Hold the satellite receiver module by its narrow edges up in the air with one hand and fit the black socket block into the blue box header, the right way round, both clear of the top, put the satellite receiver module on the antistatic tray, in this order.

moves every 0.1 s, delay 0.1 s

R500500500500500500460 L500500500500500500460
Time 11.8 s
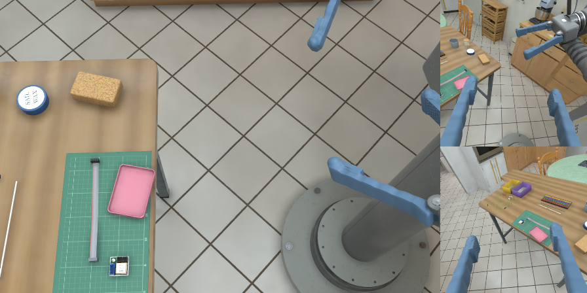C567 R520635355444550434425503566124e544653464 L548627310453550573581491557124e572658208

R494503503497501497460 L489509504500497500460
R485507507491503493460 L472522509499492499460
R477511512487504489500 L457534515498488499460
R473514514484505487460 L450539518498486499460
R473514514484505486460 L448541518498486499460
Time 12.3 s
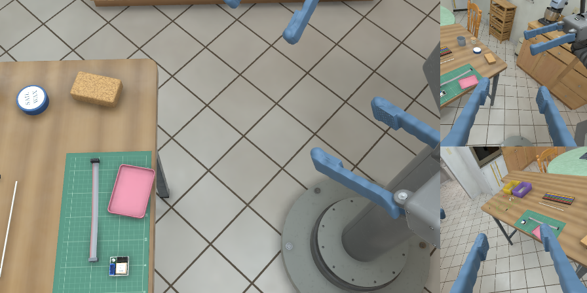C567 R515638358446548431428516567079e546659466 L538634313448551568576491565084e571660210

R472514515484506486460 L448542517498486499460
R472514515484506487469 L447542517498485499473
R472514515484506487500 L447542517498485499500e479512523
R472514515484506487500 L447541518498485499500e478513526
R471514515484506487500 L447542518498485499500
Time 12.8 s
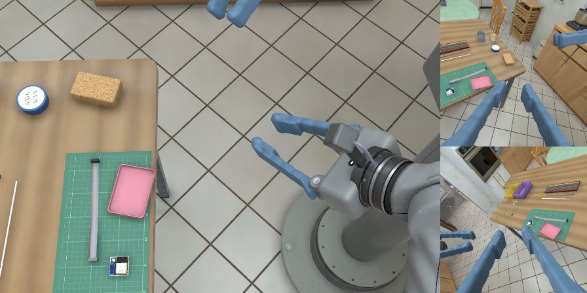C567 R503644364450541424439545565030e556673470 L516652321436554555561492579028e565665216

R472514514484506486500 L448542518498485499500e479504526
R472514514484506486500 L448542518497484499500e480491522
R472514514484506486500 L448542517497484500500e480480520
R472514515484506487500 L448541517497485500500e479471521
R471514515484506487500 L447541517498485500500e478460524
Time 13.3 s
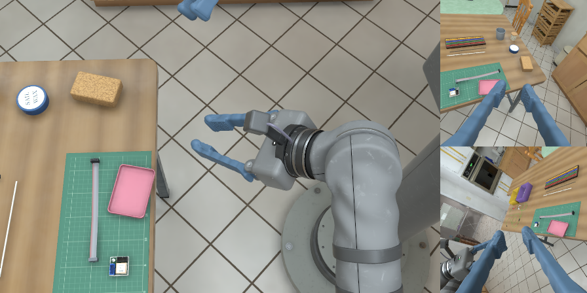C567 R491649370451533419456571556030e561685469 L494670328427557538542494590028e556665227

R471514515484506487500 L447541517498485499500e477451529
R477511512487505489500 L447541516498485499500e476451537
R487507507 L448541516498485499500e476460545
R495502503 L448541516498486499500e477474552
L448541516498486499500e478489557
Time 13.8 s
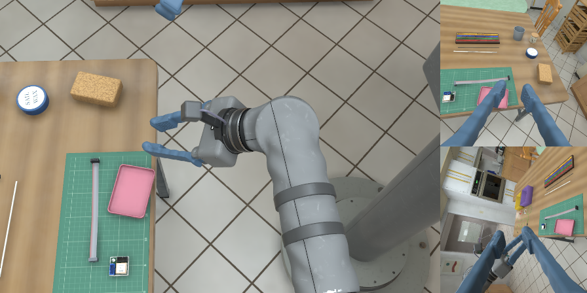C567 R482654375450525417472586543030e563695464 L472687336422559520522496598028e546648240

L448541517498486499500e480495561
L448541517498485499500e483496567
L451540516498486499500e487495570
L454540514498487499500e491497569
L461539510499491500500e496502560
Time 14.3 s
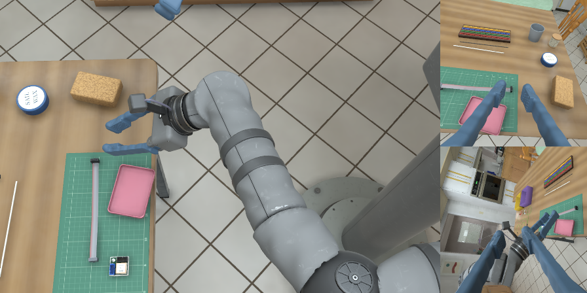C567 R481654375450526417472586544030e563695464 L450705343421562502501499600028e538644266

L469538507500494500500e498509547
L476537503500497501500e500519532
L481538501
L487531500
L492519500
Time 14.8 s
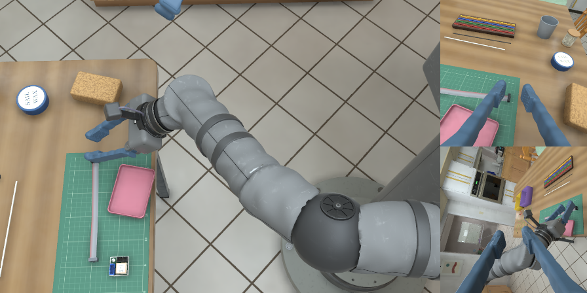C567 R481654375450526417472586544030e563695464 L439722345421562495494500600028e537649286

L497507500
hold
hold
L498508498500499500500
L496515497500498500500
L495520497500497500500
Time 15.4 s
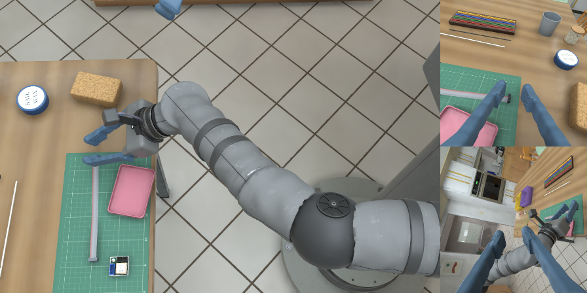C567 R481654375450525417472586543030e563695464 L437725345421561495494500600028e537654288

L495519497
L496515498
L497511498
L498506499
hold
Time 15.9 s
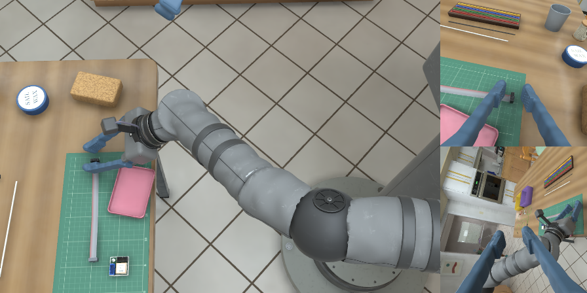C567 R481654375450525417472586543030e563695464 L435732344421561493491500600028e538660291

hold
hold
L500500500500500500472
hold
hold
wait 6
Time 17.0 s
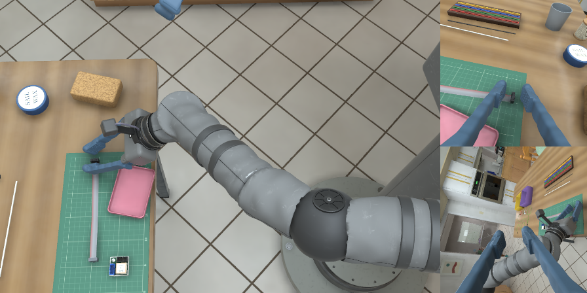C567 R481654375450525417472586543030e563695464 L435733343421561493491500600019e538661291

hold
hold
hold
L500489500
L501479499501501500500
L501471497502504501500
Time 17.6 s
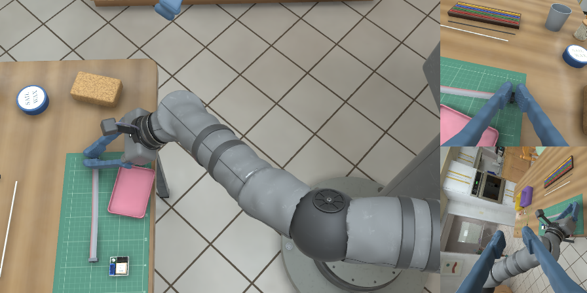C567 R481654375450525417472586543030e563695464 L435731344421561493491500600006e538660291

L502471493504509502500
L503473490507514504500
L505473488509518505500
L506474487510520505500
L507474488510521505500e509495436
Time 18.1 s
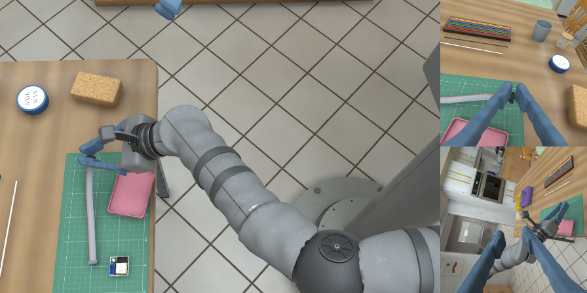C567 R481654375450525417472586543030e563695464 L436720340419557511508492599006e537652275

L507474487511521506500e513498440
L507475487511521506500e515502444
L507475486511521506500e517506448
L508475487510522506500e517508454
L508475486510522506500e516503461
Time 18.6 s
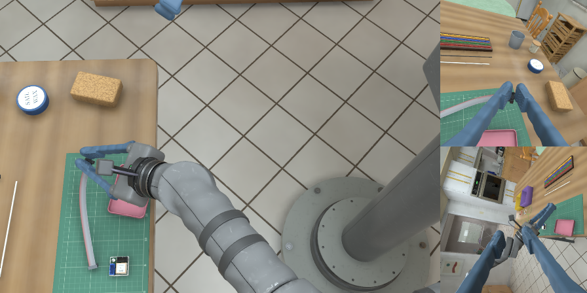C567 R481654375450525417472586543030e563695464 L439709335422547542537480591006e542651250

R499501498499500499500 L508474486511521506500
R496505488495502495500 L507473486511520506500
R492509477489503491500 L508473486511519507500
R489512468485505488500 L508473486511518507500
R488513465484505487500 L510474486512517508500
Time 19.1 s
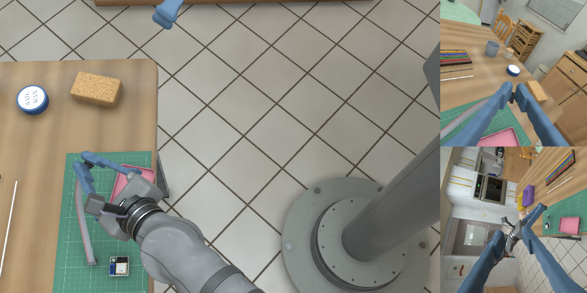C567 R480656370450522417478590537030e562697462 L442698329435532569564473572006e547648238

R488513464484506486500 L511474488513515508500
R488514464484506486500e493530460 L512475489513513509500
R488514464484506486500e495531457 L512476489514511510500
R488514464484506486500 L513476490515509511500
R487513465484506487500 L514476490516507511500
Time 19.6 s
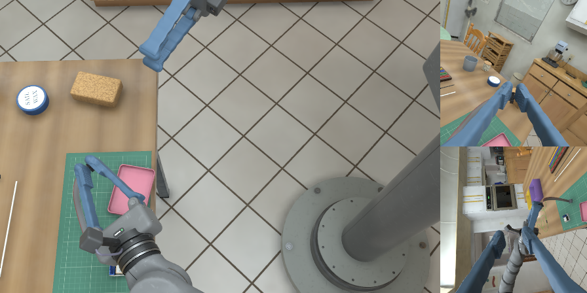C567 R475662355447513417500599516030e559710446 L447687324448511585580471553006e550650233

R487513465484506487500 L515476491517506511500
R487513466484505487500 L515476491518504512500
R487513466485505487500 L515477492519503512500
R487511468487504489500 L516477492520501512500
R487509470490504491500 L516477492521500512500
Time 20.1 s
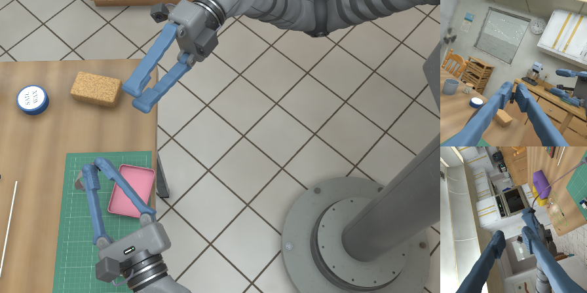C567 R469667340442505419520598492030e559720427 L453677320455481587588473540006e554662229

R486506473493503494500 L517477492521499512500
R485504475 L517477492521499512500
R484503477 L518477492521499512500
R485501480 L517479493520499512500
R490500486 L512485495515499509500
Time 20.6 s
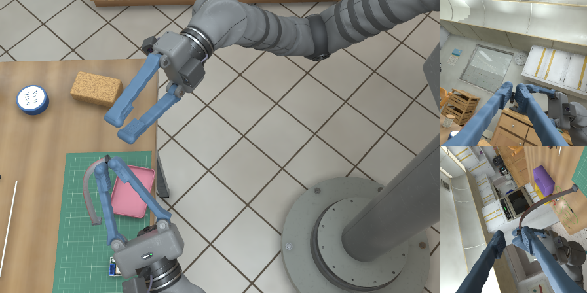C567 R463669329440502420526595484030e557723413 L461667317460449576592478534006e558677229

hold
hold
hold
R500500500
hold
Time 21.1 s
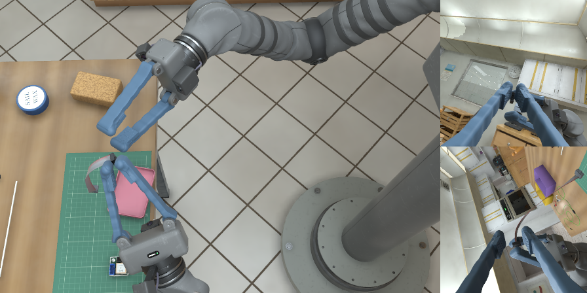C567 R461669327440503420526595484030e555722410 L463664316463439570593480532006e559683232

hold
hold
hold
hold
hold
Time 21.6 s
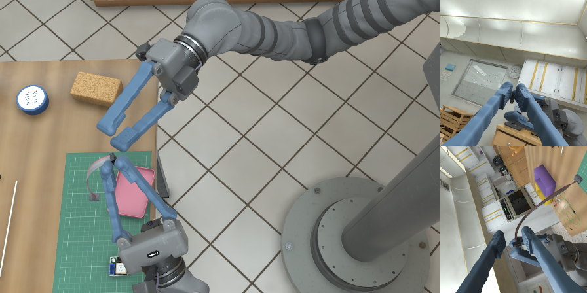C567 R461669327440503420526595484030e555722410 L463664316463440570593480532006e559683232

hold
hold
hold
hold
hold
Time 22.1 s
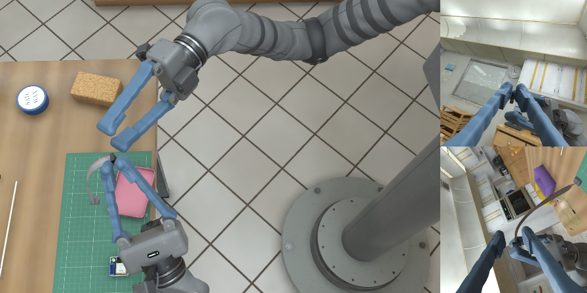C567 R461669327440503420526595484030e555722410 L463664316463440570593480532006e559683232

hold
hold
hold
hold
hold
R499499492
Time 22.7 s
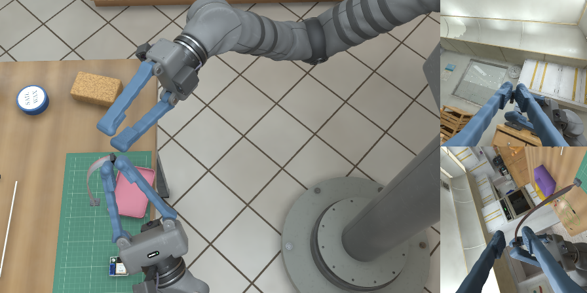C567 R461669327440503420526595484030e555722410 L463664316463440570593480532006e559683232

R499497484
R499496479
R499497480
R499498485
R499498489
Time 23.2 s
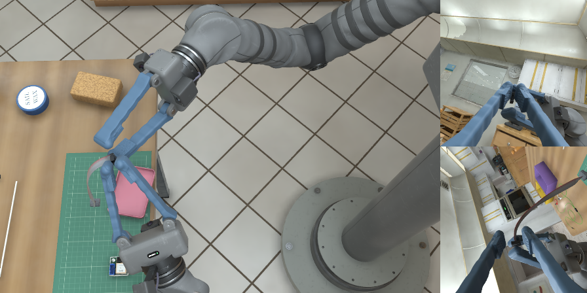C567 R461668320440503420526595484030e554722406 L463664316463440570593480532006e559683232

R500499493
hold
hold
hold
R500500500500500500470
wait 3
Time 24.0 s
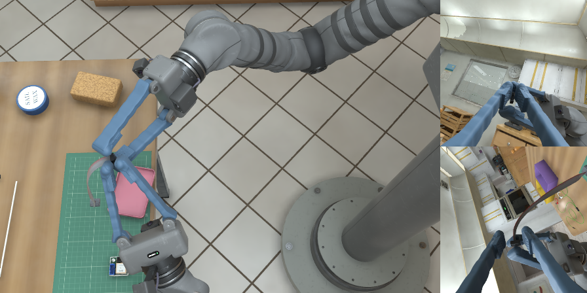C567 R460668318440503420526595484030e553721403 L463664316463440570593480532006e559683232

hold
hold
hold
hold
hold
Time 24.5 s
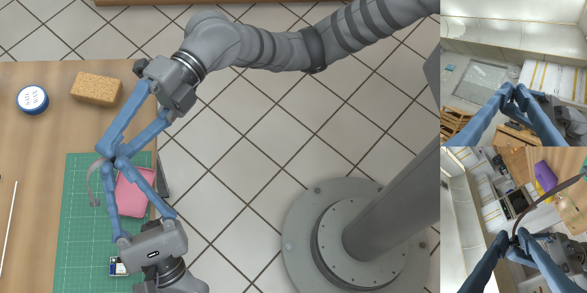C567 R460668318440503420526595484016e553721403 L463664316463439570593480532006e558682232

hold
L500501500500500500524
hold
hold
hold
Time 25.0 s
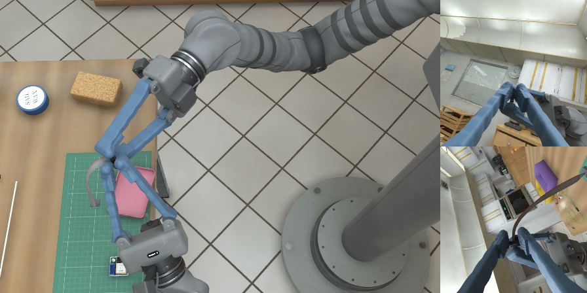C567 R460668318440503420526595484016e553721403 L463664316463439570593480532008e558683232

hold
hold
hold
hold
L503504494
L508512485
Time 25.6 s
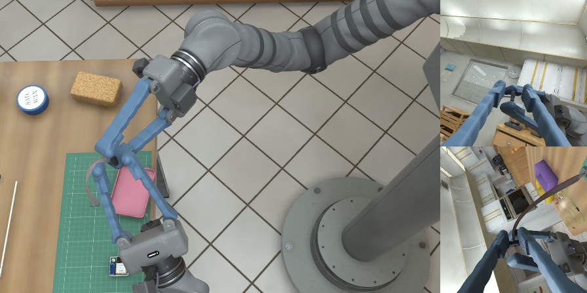C567 R460668318440503420526595484016e553721403 L463664316463439570593480532030e559683232

R498500497503499503500 L513520477497498498526
R493501491508496508500 L517524475494496497500
R489501486512493513500 L518524476489493495500
R487502484515492515500 L518523478485490493500
R487502483516491516500 L518522480482489492500
